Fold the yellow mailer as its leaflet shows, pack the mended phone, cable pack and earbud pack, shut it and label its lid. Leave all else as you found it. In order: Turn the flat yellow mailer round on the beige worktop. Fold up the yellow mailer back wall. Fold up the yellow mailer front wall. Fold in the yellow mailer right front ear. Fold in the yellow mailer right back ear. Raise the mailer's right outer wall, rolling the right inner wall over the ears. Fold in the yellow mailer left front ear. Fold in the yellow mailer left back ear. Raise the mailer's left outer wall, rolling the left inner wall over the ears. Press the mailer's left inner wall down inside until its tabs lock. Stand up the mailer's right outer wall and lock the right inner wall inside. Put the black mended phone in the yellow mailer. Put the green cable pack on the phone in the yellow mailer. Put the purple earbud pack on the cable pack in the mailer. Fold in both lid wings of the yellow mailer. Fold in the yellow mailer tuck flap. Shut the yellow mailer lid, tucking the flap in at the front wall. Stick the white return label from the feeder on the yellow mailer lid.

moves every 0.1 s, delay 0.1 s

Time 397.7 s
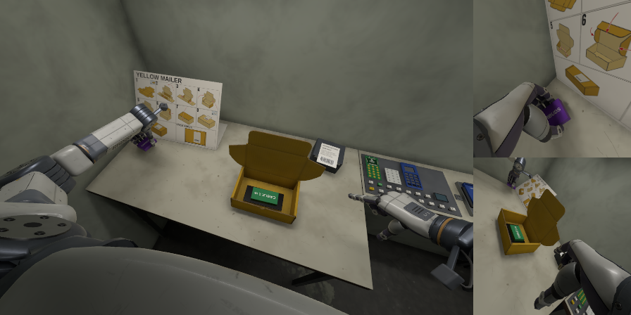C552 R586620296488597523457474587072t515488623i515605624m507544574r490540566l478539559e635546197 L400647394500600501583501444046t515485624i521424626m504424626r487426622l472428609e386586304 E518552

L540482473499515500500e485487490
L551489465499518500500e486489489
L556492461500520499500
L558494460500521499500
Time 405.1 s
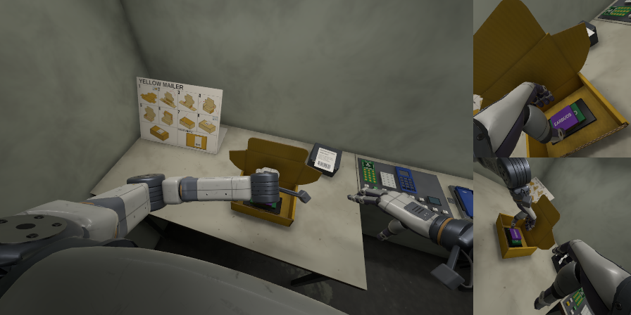C552 R586620296488597523457474587096t515488623i521604625m504599626r488592624l472584610e635546197 L528648330500600500469500405062t515492625i521415625m504415625r487414622l472413610e438614311 E518552

Rr500515497l500518494
R499500500t500504501i500496501m500495500r500499499l501493502 L498499500500501500500t500499500i500501500r500501500
R492501506499498500500t500511501i500488500m500488500r500490499l501491504 L483491503502510499500m500501500
R483502512498496499500t500515501i500490500m500488500r500488500l501489503 L465480506503521497500
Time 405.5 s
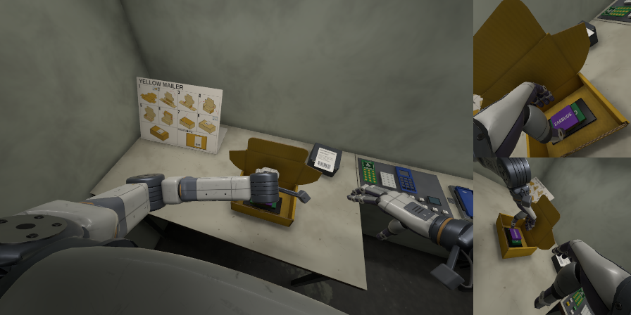C552 R585620296488597522456475586091t516492624i520598627m504598625r488599622l473590609e635549197 L526647330500600500465500406061t515491625i521416625m504415625r487415622l472413610e434613312 E518552

R477502516498494498500t499513500i501493499m500488500r500489500l500497500 L453474507504527496500
R475502517498494498500t499511500i501492499m500494500r500490500 L450472506504529496500e421454502
R476502517498494498500t500505500i500495500m500495500r500495500 L451473506503529496500
R478503516498495499500t500504500i500495500m500496500r500496500 L452473506503529496500
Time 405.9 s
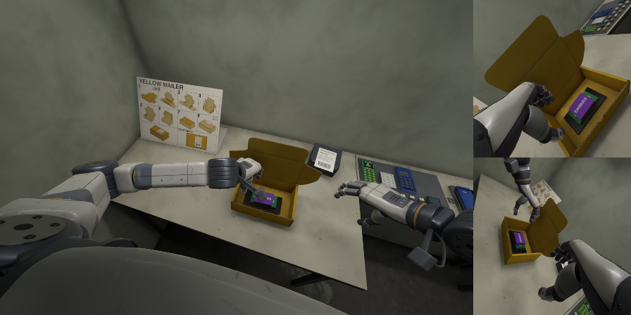C552 R576621303489598518449478583065t515507624i521587625m504588625r488587622l473587609e633576202 L507636333506600505431508428060t515491625i521416625m504416625r487415622l472413610e403596313 E518552

R479503516498495499500t500503500i500499500m500498500 L453473506503529496500
R478503516498494498500t500511500i500495500m500497500 L453472507503529496500
R480501516499490498500t500504500i500497500 L462476508503528496500
R485499515501487498500t500498500i500499500m500499500 L473480509504527496500
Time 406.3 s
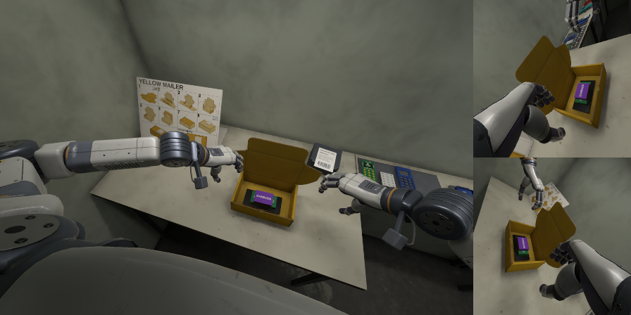C552 R567622310489598515440482578055t515514625i521583625m504585625r488585622l473587609e629590215 L489626336513599506409515462060t515491625i521416625m504416625r487415622l472413610e381572305 E518552

R491497514502482498500t500495500 L487485511504527497500
R495495514504478498500 L497488512505527499500
R498493514505475498500 L504490511505528499500
R500493514505472498500 L506491510505529498500
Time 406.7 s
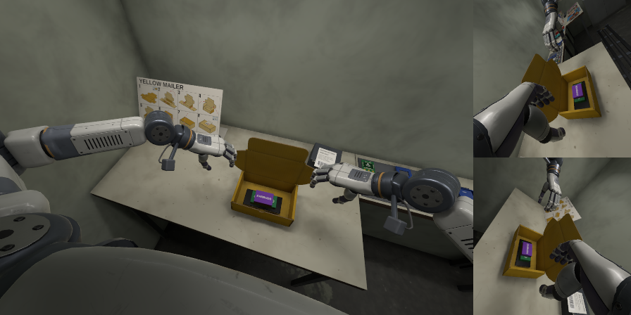C552 R564620315488598516420481556059t515510625i521584625m504584625r488585622l473587609e627593225 L486620340518598507402518500060t515491625i521416625m504416625r487415622l472413610e380567306 E518552

R501492513506471499500 L506492511505530497500
R502492513506471499500 L505493511505530497500
R503492512506471500500 L504492512505529496500
R505492512506471500500 L504492512505529496500
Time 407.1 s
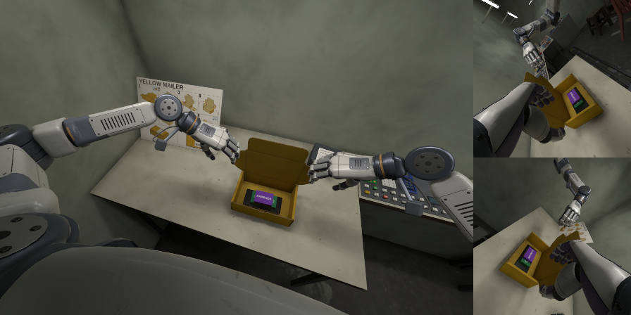C552 R564617320482597518404479517060t515510625i521584625m504584625r488585622l473587609e624594237 L488617345525597504411521541060t515491625i521416625m504416625r487415622l472413610e388572313 E518552

R506493512506471501500 L503492513505529496500e526506522
R507493513506471502500 L502493514504529496500e528504523
R508493513505471502500 L500493515503529495500
R509493513505471502500 L500493516503529495500
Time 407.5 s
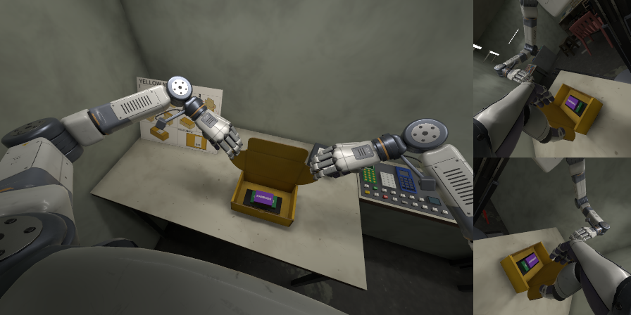C552 R567614325472595516406477475060t515510625i521584625m504584625r488585622l473587609e619593252 L489613350532595498437523574060t515491625i521416625m504416625r487415622l472413610e399575321 E518552

R509492513505472503500 L500493517502529495500
R510493514505471504500e487481538 L500493517502529495500
R503501514503477503500e491477532 L505502512501524496500
R493513513502485501500e491484524 L513514506501516498500
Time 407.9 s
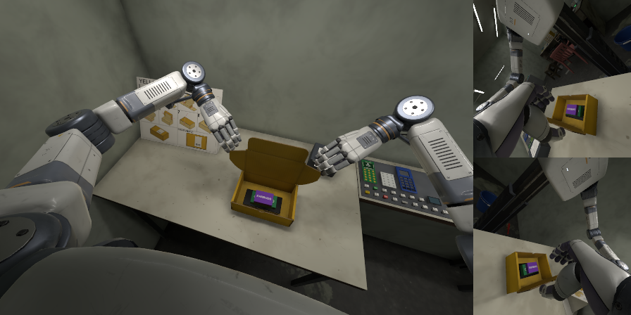C552 R569611331462592510424475440060t515510625i521584625m504584625r488585622l473587609e614586266 L490611356537592487472525593060t515491625i521416625m504416625r487415622l472413610e413575329 E518552

R484525509501492500500e489498515 L518526499501508499500
R482532506 L518532495
R485536504 L515536495
R489536503 L511535497
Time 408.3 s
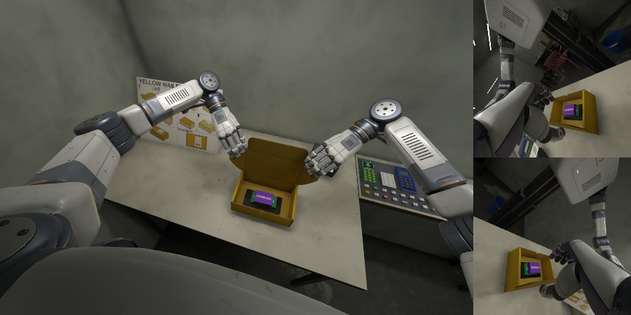C552 R563624334462592508428475435060t515510625i521584625m504584625r488585622l473587609e610588271 L497624355536592485479524595060t515491625i521416625m504416625r487415622l472413610e422581331 E518552

R494525502 L506525498e507507500
R498512501 L502512499
L500502500500500500500
hold
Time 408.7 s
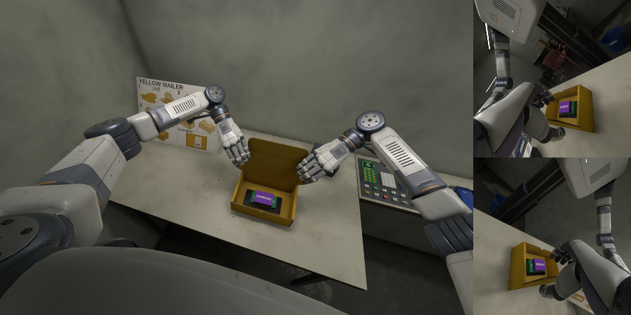C552 R562630334462592508428476435060t515510625i521584625m504584625r488585622l473587609e607591271 L499630355536592485479524595060t515491625i521416625m504416625r487415622l472413610e423583330 E518552

hold
R500500500
hold
hold
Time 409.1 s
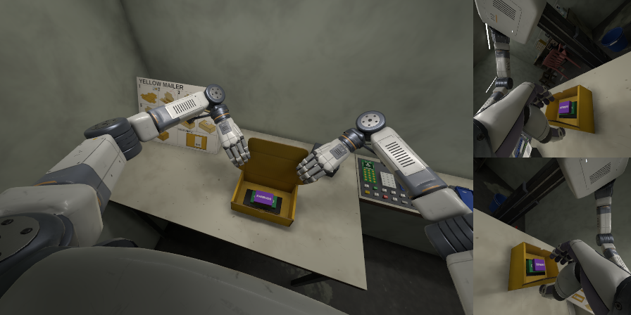C552 R562630334462592508428476435060t515510625i521584625m504584625r488585622l473587609e608591271 L499630354536592484479524595060t515491625i521416625m504416625r487415622l472413610e424583330 E518552

R500500501
hold
hold
R498500500500508500500 L502500499500492500500
R496500499500516500500 L504500497500483500500
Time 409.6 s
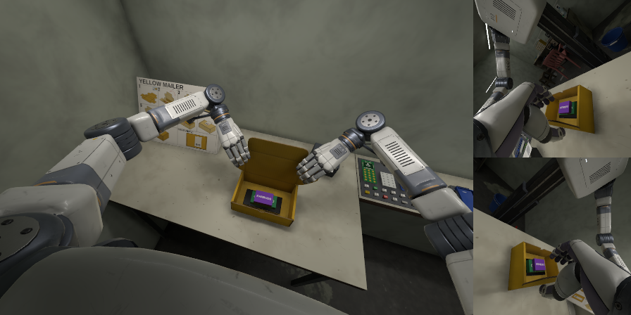C552 R562630335462592508428476435060t515510625i521584625m504584625r488585622l473587609e608591270 L499630355536592485478524595060t515491625i521416625m504416625r487415622l472413610e422583330 E518552

R495500498500521500500 L504499495500479500500
R494499497500521501500 L503499494500479500500
R494499497501521501500 L503499494500479500500
R494500496500521500500e515505472 L503500493500480500500
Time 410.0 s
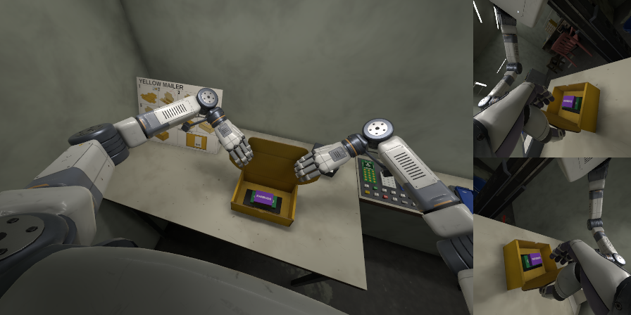C552 R559630335465592519412475458060t515509624i521584625m504584625r488585622l473587609e613595260 L500630353539592496452524584061t515491625i521416625m504416625r487415622l472413610e412585325 E518552

R493500495500521500500 L503500492500480499500
R492500493500520500500 L503500490500479499500l501503500e473496485
R490500493500520500500 L504500489500479500500t500498500
R489500494500521500500 L505500489500480500500t501497500l500502499
